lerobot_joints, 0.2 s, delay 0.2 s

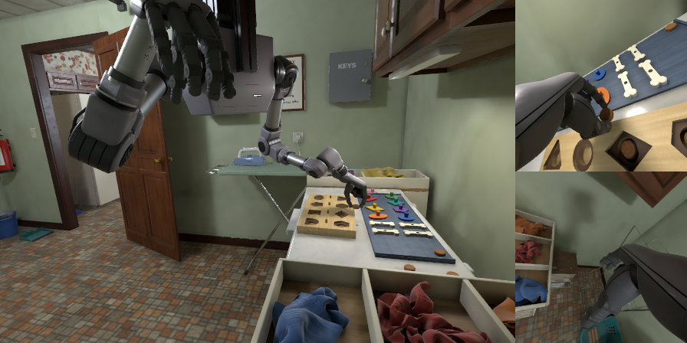R joints 36 42 127 48 -115 26, 486 -386 488, 0 0 -100, 100 0 0, 96, tips 15 -12 123, 26 105 124, 5 106 125, -16 106 122, -40 102 103. L joints -34 11 115 -25 -60 64, 274 392 74, 2 2 -100, -68 -74 -3, 13, tips 15 -26 124, 22 -64 126, 5 -44 67, -11 -41 60, -27 -39 54. Torso joints 792. Base. Camera 797 -548 460, -75 62 -22, 64 76 -5
{"right_j1.pos": 35.8, "right_j2.pos": 42.0, "right_j3.pos": 126.7, "right_j4.pos": 47.8, "right_j5.pos": -115.3, "right_j6.pos": 26.3, "right_grip.pos": 100, "right_thumb_x.pos": 15.0, "right_thumb_y.pos": -12.1, "right_thumb_z.pos": 123.1, "right_index_x.pos": 25.9, "right_index_y.pos": 105.4, "right_index_z.pos": 124.4, "right_middle_x.pos": 5.0, "right_middle_y.pos": 106.3, "right_middle_z.pos": 125.3, "right_ring_x.pos": -16.1, "right_ring_y.pos": 106.2, "right_ring_z.pos": 121.7, "right_little_x.pos": -39.7, "right_little_y.pos": 102.0, "right_little_z.pos": 103.2, "left_j1.pos": -33.7, "left_j2.pos": 11.4, "left_j3.pos": 115.4, "left_j4.pos": -25.1, "left_j5.pos": -60.2, "left_j6.pos": 64.4, "left_grip.pos": 14, "left_thumb_x.pos": 14.7, "left_thumb_y.pos": -26.0, "left_thumb_z.pos": 124.2, "left_index_x.pos": 22.0, "left_index_y.pos": -64.2, "left_index_z.pos": 125.9, "left_middle_x.pos": 5.0, "left_middle_y.pos": -44.3, "left_middle_z.pos": 67.0, "left_ring_x.pos": -11.5, "left_ring_y.pos": -40.8, "left_ring_z.pos": 60.2, "left_little_x.pos": -27.4, "left_little_y.pos": -38.7, "left_little_z.pos": 54.3, "t1.pos": 791.9, "forward.pos": 0.0, "left.pos": 0.0, "turn_left.pos": 0.0}

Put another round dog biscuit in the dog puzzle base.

{"right_j1.pos": 35.9, "right_j2.pos": 41.9, "right_j3.pos": 126.7, "right_j4.pos": 47.6, "right_j5.pos": -115.3, "right_j6.pos": 26.2, "right_grip.pos": 100, "right_thumb_x.pos": 15.0, "right_thumb_y.pos": -12.0, "right_thumb_z.pos": 123.1, "right_index_x.pos": 25.9, "right_index_y.pos": 105.4, "right_index_z.pos": 124.4, "right_middle_x.pos": 5.0, "right_middle_y.pos": 106.3, "right_middle_z.pos": 125.3, "right_ring_x.pos": -16.1, "right_ring_y.pos": 106.2, "right_ring_z.pos": 121.8, "right_little_x.pos": -39.7, "right_little_y.pos": 102.0, "right_little_z.pos": 103.2, "left_j1.pos": -46.1, "left_j2.pos": 18.4, "left_j3.pos": 115.9, "left_j4.pos": -28.8, "left_j5.pos": -59.5, "left_j6.pos": 86.4, "left_grip.pos": 0, "left_thumb_x.pos": 15.7, "left_thumb_y.pos": -30.6, "left_thumb_z.pos": 122.8, "left_index_x.pos": 22.0, "left_index_y.pos": -58.5, "left_index_z.pos": 124.5, "left_middle_x.pos": 5.0, "left_middle_y.pos": -44.3, "left_middle_z.pos": 66.9, "left_ring_x.pos": -11.4, "left_ring_y.pos": -40.9, "left_ring_z.pos": 60.2, "left_little_x.pos": -27.2, "left_little_y.pos": -38.9, "left_little_z.pos": 54.9, "t1.pos": 791.9, "forward.pos": -0.1, "left.pos": 0.1, "turn_left.pos": 0.0}
